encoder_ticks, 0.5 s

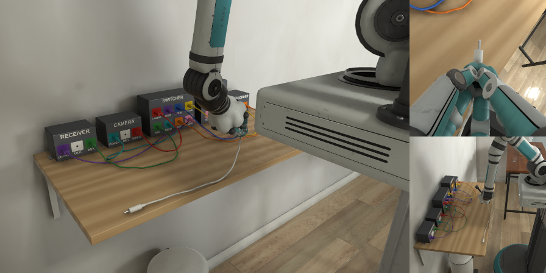R joints -25 39 133 108 -49 97, 422 -26 1012, 18 -71 -68, -97 -3 -23, 2, tips 0 -8 150, 6 -2 150, 11 5 152, 2 7 149, -5 0 149. Torso joints 862. Base. Camera -161 588 1336, 71 -59 -38, -63 -77 1
1759,2491,3558,3280,1491,3154,2,0,-8,150,6,-2,150,11,5,152,2,7,149,-5,0,149,862,0,0,2048

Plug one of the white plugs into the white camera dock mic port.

1730,2442,3510,3207,1560,2995,80,0,38,106,-50,16,83,-31,-43,82,31,-42,83,50,15,83,862,0,0,2048
